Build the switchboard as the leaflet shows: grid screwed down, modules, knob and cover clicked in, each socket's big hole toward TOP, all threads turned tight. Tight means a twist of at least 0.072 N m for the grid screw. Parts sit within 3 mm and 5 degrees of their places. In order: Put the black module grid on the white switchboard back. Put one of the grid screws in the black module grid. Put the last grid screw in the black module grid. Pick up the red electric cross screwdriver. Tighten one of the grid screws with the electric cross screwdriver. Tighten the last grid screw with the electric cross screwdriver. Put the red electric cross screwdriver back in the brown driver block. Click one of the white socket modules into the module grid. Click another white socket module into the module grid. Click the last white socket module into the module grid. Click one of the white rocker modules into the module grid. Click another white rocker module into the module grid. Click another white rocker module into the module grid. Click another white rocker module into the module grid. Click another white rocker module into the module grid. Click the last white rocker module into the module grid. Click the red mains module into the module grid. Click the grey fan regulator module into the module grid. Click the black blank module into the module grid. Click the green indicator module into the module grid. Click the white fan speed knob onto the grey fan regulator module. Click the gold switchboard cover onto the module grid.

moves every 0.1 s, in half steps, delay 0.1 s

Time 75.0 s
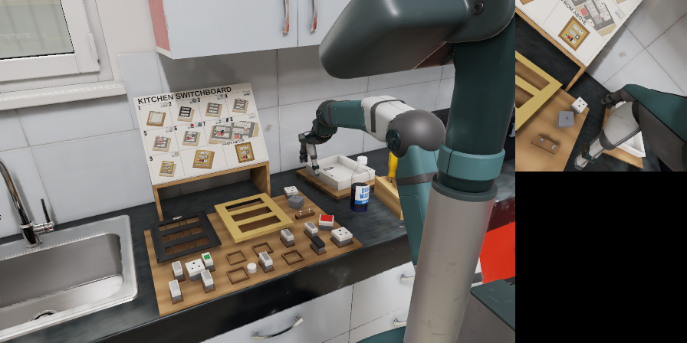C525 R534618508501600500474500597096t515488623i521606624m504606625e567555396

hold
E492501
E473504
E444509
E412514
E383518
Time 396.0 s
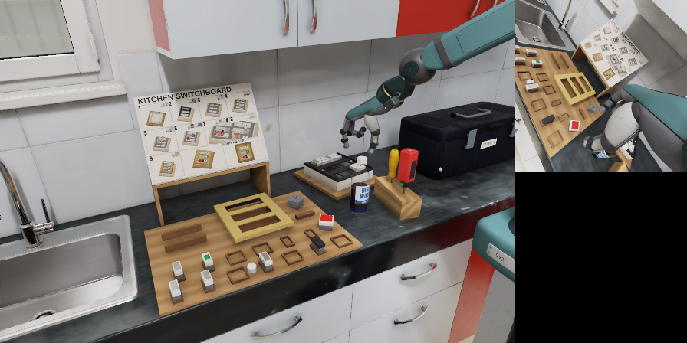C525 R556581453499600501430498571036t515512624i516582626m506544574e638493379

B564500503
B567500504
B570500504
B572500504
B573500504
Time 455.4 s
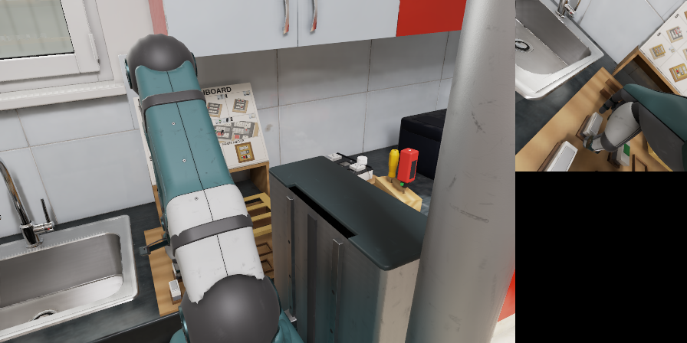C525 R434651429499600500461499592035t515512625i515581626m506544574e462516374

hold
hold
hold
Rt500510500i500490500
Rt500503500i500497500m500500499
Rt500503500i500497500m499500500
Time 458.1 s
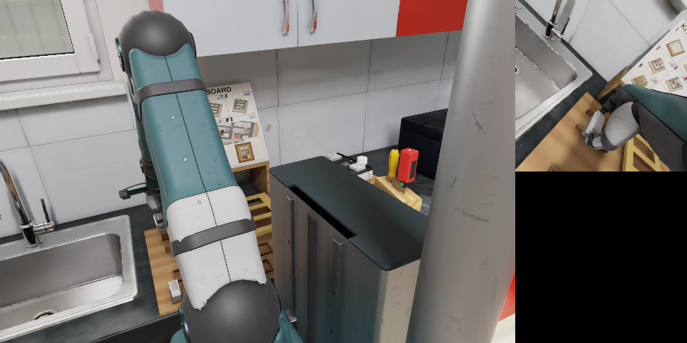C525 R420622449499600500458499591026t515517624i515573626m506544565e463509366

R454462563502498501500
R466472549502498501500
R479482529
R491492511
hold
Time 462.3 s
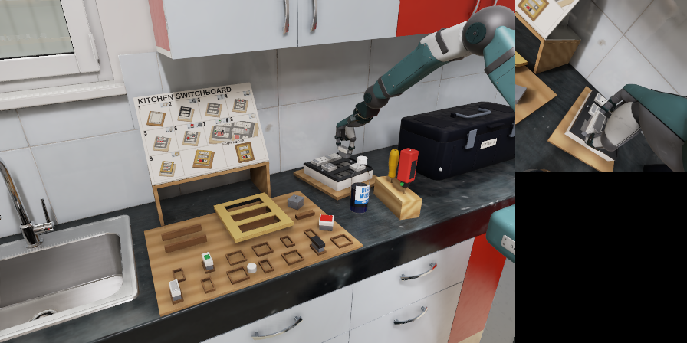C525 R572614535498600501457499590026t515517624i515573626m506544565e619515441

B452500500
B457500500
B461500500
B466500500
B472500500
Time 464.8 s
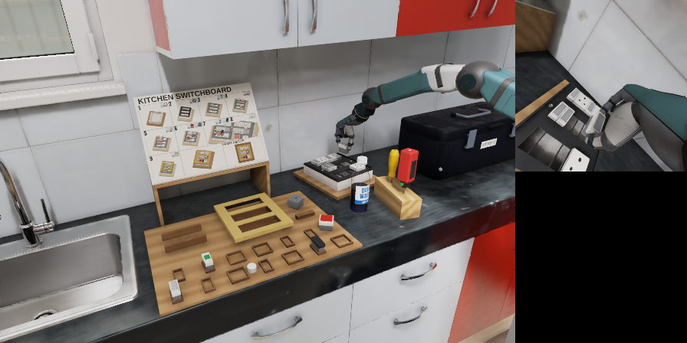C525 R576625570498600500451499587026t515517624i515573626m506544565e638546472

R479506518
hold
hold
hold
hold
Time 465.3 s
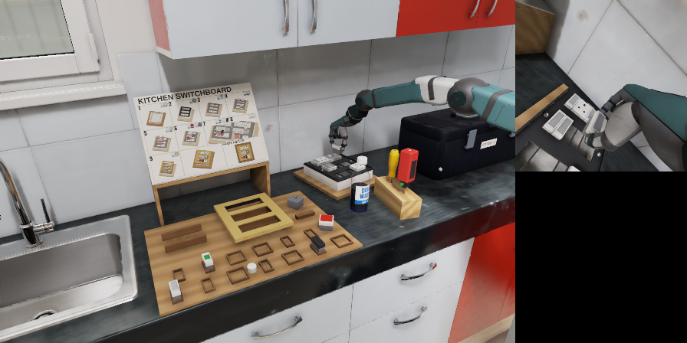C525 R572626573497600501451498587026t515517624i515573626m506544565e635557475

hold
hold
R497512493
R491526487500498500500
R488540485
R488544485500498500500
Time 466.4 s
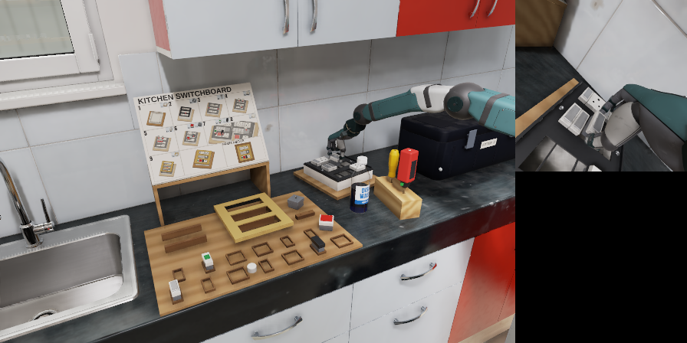C525 R569639570497600501449498586026t515517624i515573626m506544565e634561475

R501516498
R500510500
R500504500
hold
hold
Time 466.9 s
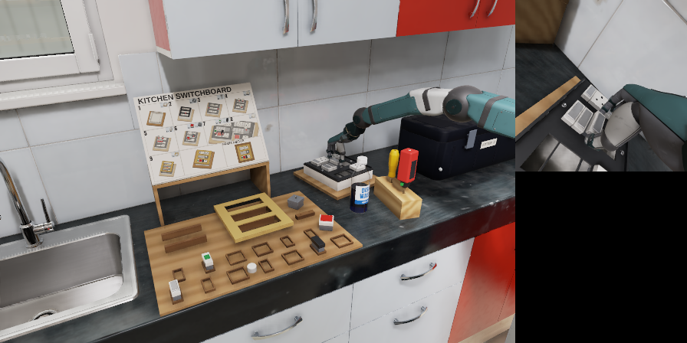C525 R569641570497600501449498586026t515517624i515572626m506544565e633563475

R502500501t500509499i501491498m500501500
R502502501t501515498i502485497
R502508501t501520496i502482495m500501499
R500512500i502482495
R500516500t501521496i502481495m500500498
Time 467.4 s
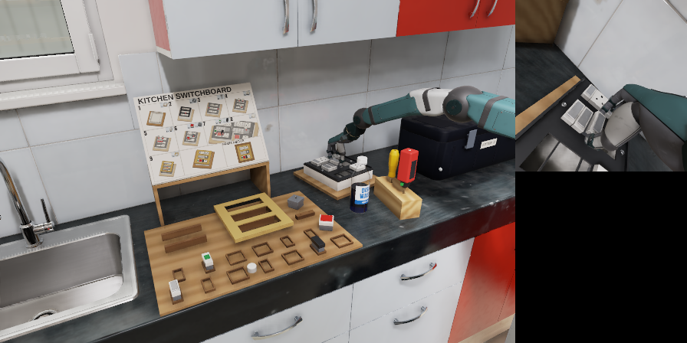C525 R570642570497600501449498586026t515517624i515571625m506545565e633563475

R498520499t501520496
hold
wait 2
R500508500t501515498i502486497
Rt500505499i500495499
Rt500499500i500501500
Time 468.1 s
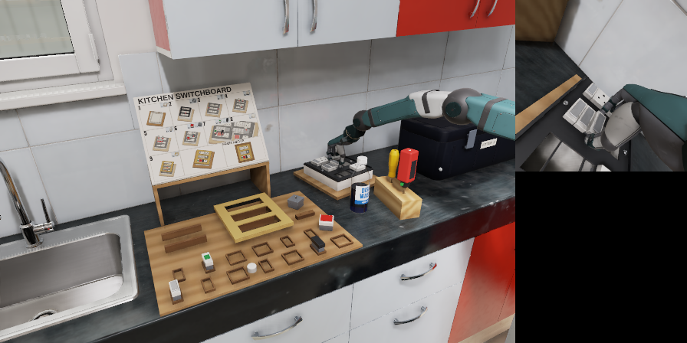C525 R569644570497600501449498586026t515517624i515571625m506544563e633565475

Rt500497500i500503500
Rt500496500i500505500
Rt500494500i500509500m500499505
Rm500500506
Rt500495500m500501507
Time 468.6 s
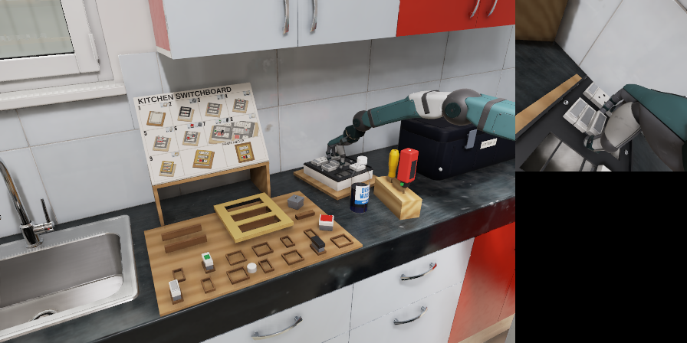C525 R569644570497600501449498586034t515513624i515579625m506544565e633565475

Rt500496500i500501500m500500506
R500500500m500499505
R500494500i500501500
R500478500m500500502
R502462497498500499500t500503500
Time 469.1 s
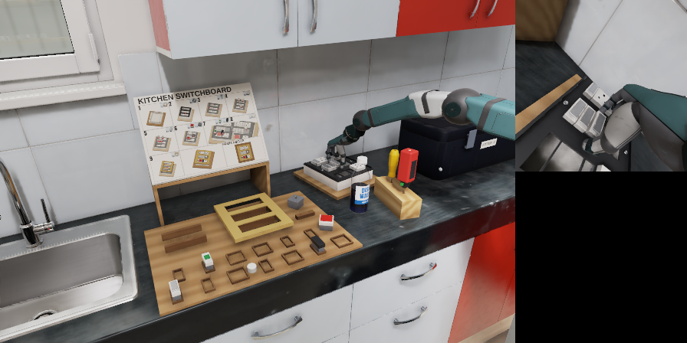C525 R569643570497600500449498586039t515508624i515581625m506543573e633565475

R507464485493500496500t500504500
R515474474488500492500
R516484468485500490500
R516492468485500490500
R510502480490500493500
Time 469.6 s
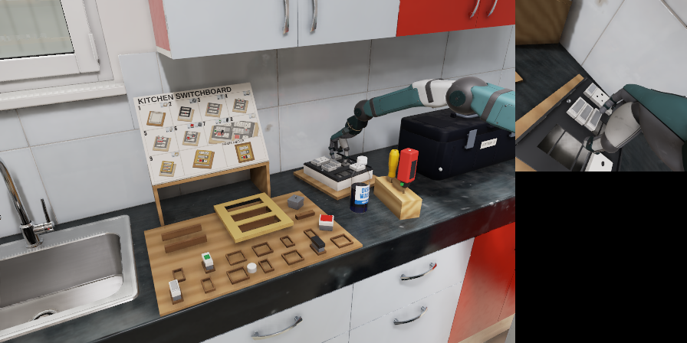C525 R572636564502600492449508586036t515512624i515581625m506544574e634557474

R504510493495500497500
R501520498
R500526500
R501534498
R503538499
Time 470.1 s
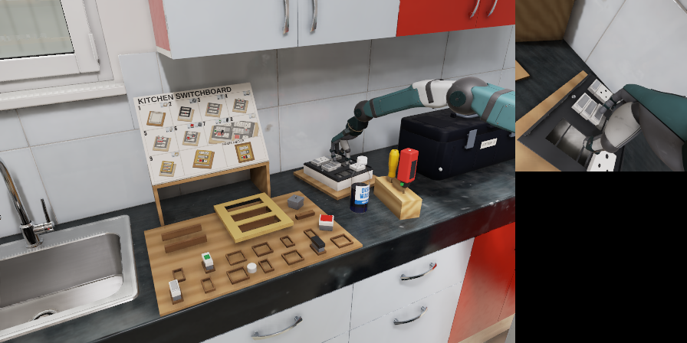C525 R573638563504599490449510586035t515512624i515581625m506544574e634557474

R503532499i500500501
hold
Ri500504501
Ri500505501
R503524495
R503504495i500506501
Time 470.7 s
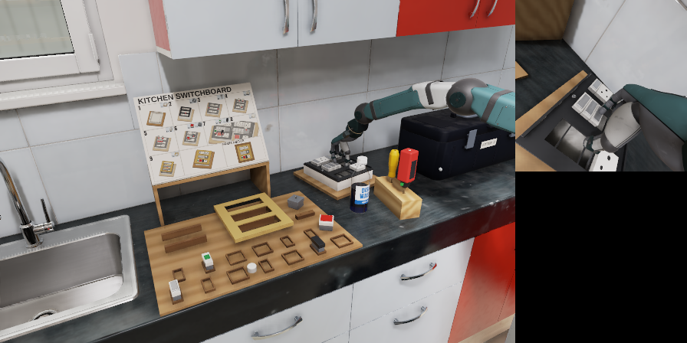C525 R573640563503600491449509586034t515512624i515578625m506544574e634558474

R506480494i500507501
R513450487
R523424475i500499500
R540418457502502501500
R553426444
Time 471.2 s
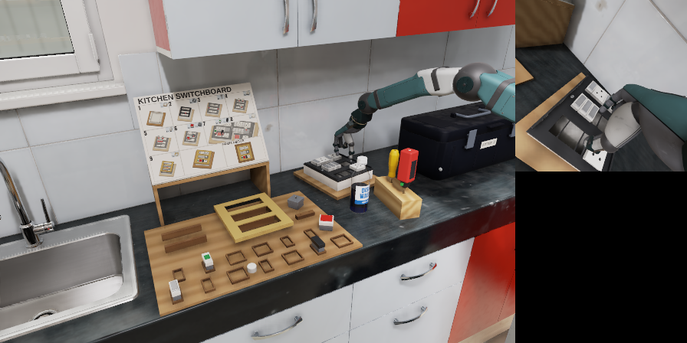C525 R577629559504599489450511586036t515512624i515584626m506544574e636548472

R560428436502502501500i500498500
R561426435
R561426435500502500500
R562428437500502500500
R562428438500504500500
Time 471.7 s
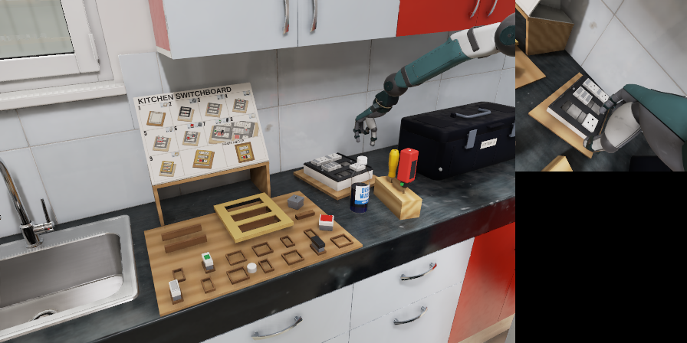C525 R592610543503600492452508587035t515512624i515581626m506544574e647518457

R561428435500504500500
R562432433502504501500
R565436432503504499500
R569440430503504499500
R572446430503504499500
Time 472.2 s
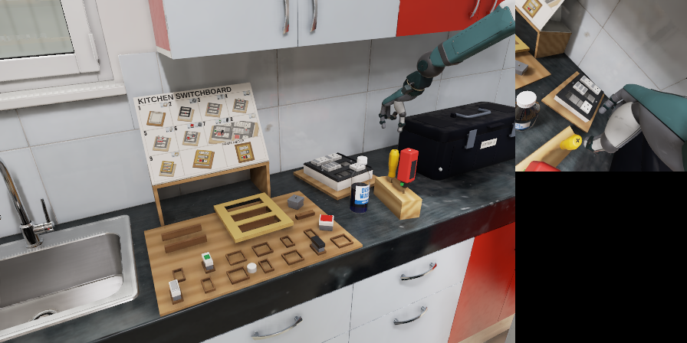C525 R609592525501600495454505589035t515512624i515581626m506544574e660501436

R575456427504506500500
R579464425504508500500
R579474425504508500500
R574482429504508500500
R560490444503508499500
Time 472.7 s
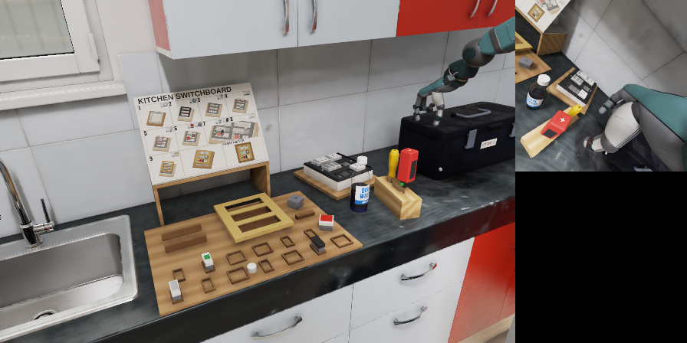C525 R628582506499600500460500592035t515512624i515581626m506544574e675493410

R545496463503506499500
R525500483
R510500495
hold
hold
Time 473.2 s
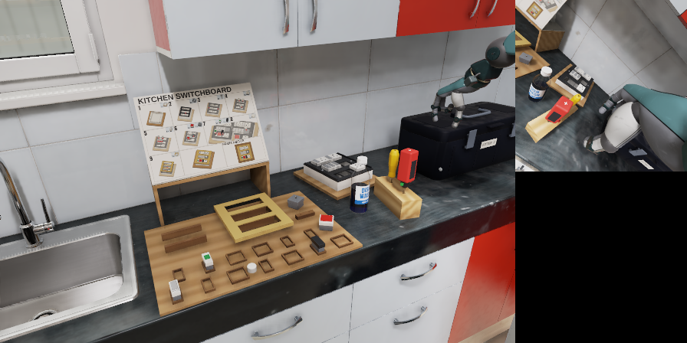C525 R636581499499600502463498593035t515512624i515581626m506544574e680493398

hold
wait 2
B501500500
B505500500
B510500500
B516500500
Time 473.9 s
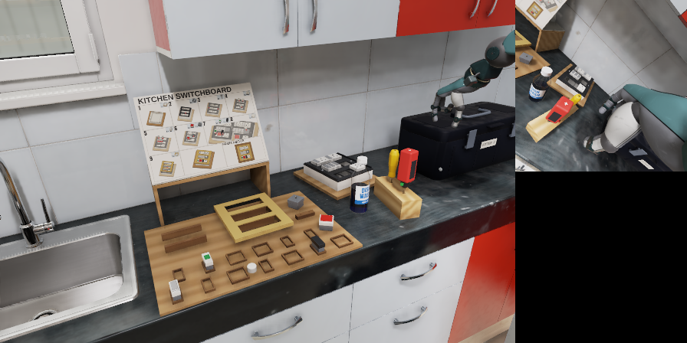C525 R635581499499600502463498593035t515512624i515581626m506544574e680493397

B522500500
B528500500
B533500500
B537500500
B542500500
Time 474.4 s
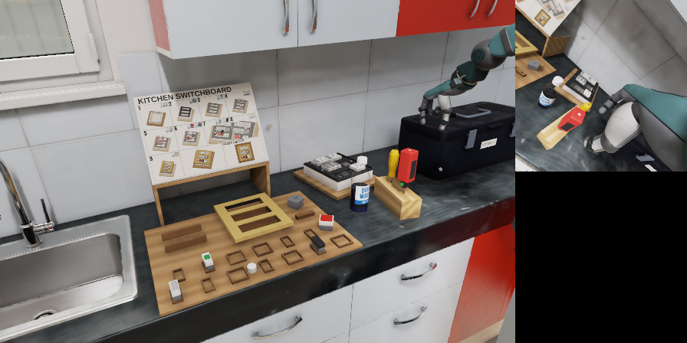C525 R622581493499600502463498593035t515512624i515581626m506544574e668493393

B547500500
B552500500
B556500500
B560500500
B563500500
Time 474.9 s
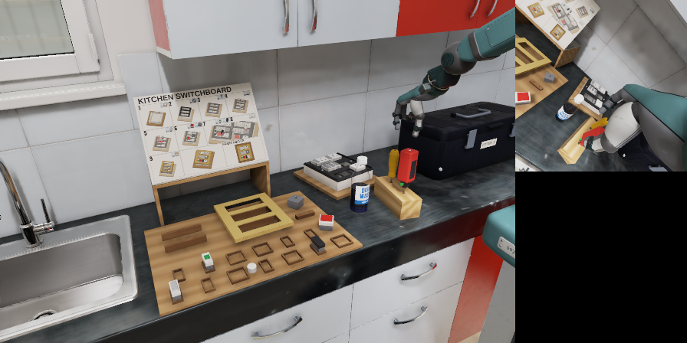C525 R598581483499600502463498593035t515512624i515581626m506544574e645493383

B566500500
B569500501
B571500501
B573500500
B574500500
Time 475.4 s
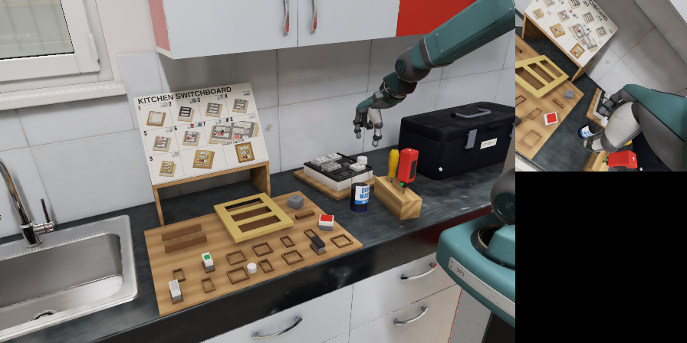C525 R565581468499600502463498593035t515512624i515581626m506544574e613493369

B576500500
B577500500
B577500500
B576500500
B576500500
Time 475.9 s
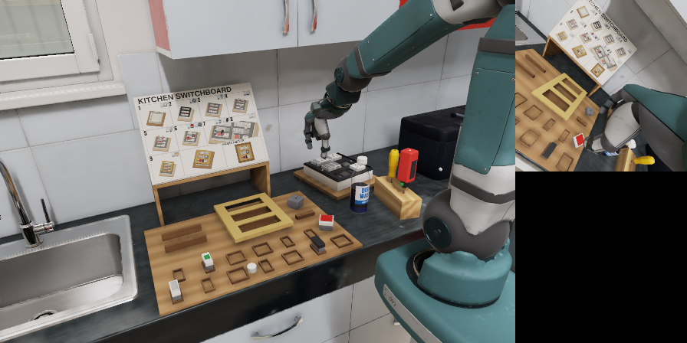C525 R528581452500600502463498593035t515512624i515581626m506544574e576493353

B575500500
B574500501
B572500501
B570500500
B567500500
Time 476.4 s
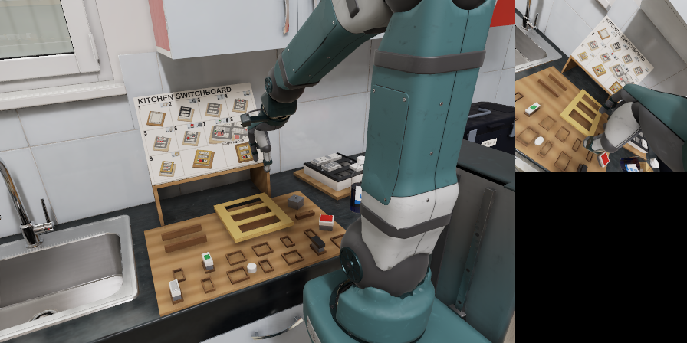C525 R492581437500600502462498593035t515512624i515581626m506544574e540493337

B564500500
B561500500
B557500500
B553500500
B549500500
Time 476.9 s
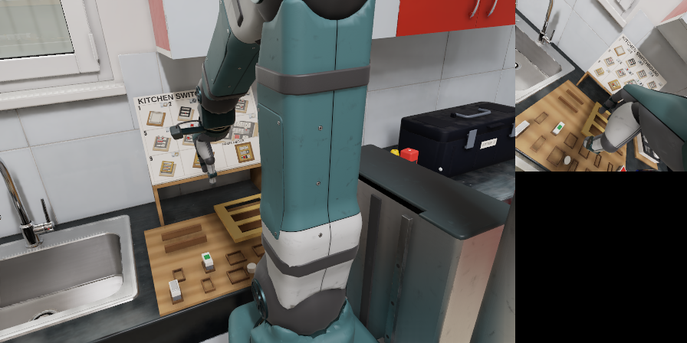C525 R462581424500600502462498593035t515512624i515581626m506544574e509493324

B544500500
B539500500
B535500500
B530500500
B524500500
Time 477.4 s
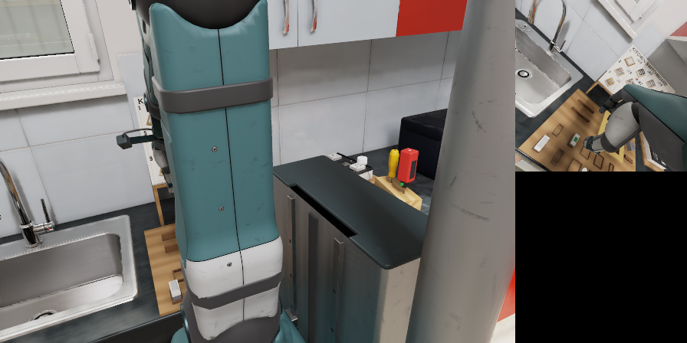C525 R442581415500600502463498593035t515512624i515581626m506544574e488493315

B518500500
B512500500
B507500500
hold
hold
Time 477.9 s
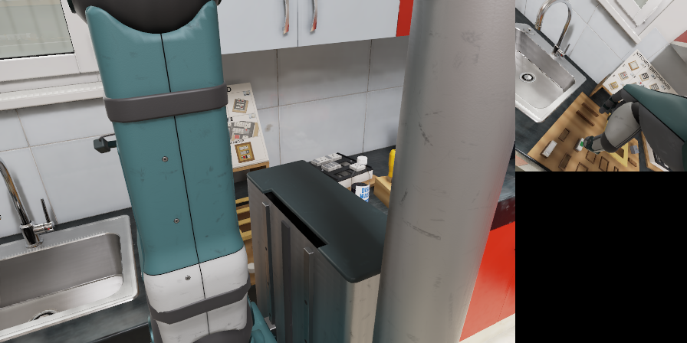C525 R435581413500600502462498593035t515512624i515581626m506544574e480493311

hold
R504524501
R506550502500502500500
R509578504500504500500
R512596503500504500500
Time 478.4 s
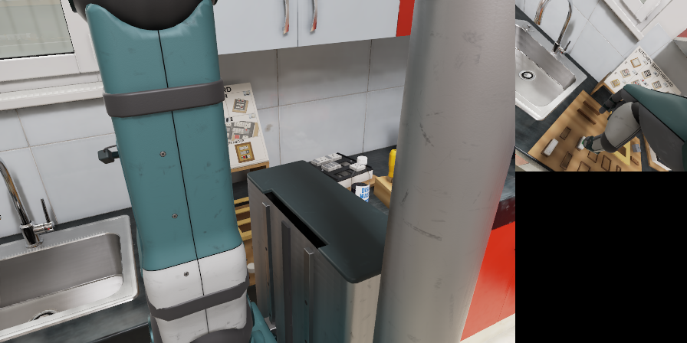C525 R436588413499600502463498593035t515512624i515581626m506544574e479493314

R514606504500504500500
R514608504500504500500
R517608504500504500500
R515600503500504500500
R511580502
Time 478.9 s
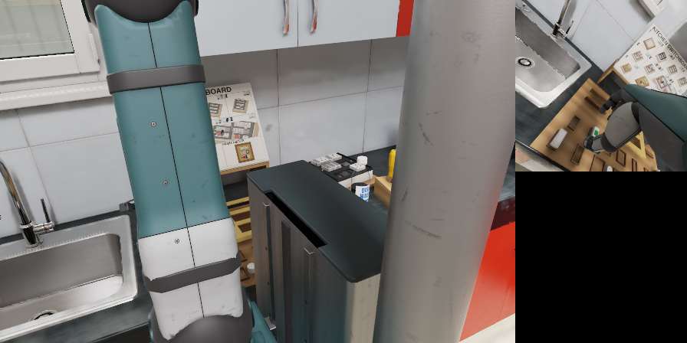C525 R440616414500600501467499594035t515512624i515581626m506544574e472494333

R508556503502502501500
R507530500
hold
R501500498500500500500
R500498500
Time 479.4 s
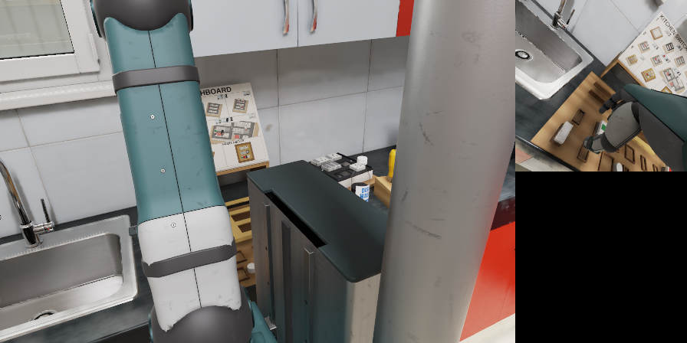C525 R441626414499600502468498595035t515512624i515581626m506544574e468498345

hold
hold
hold
R495522497500498500500
R487546494500496500500
R481568492501492498500
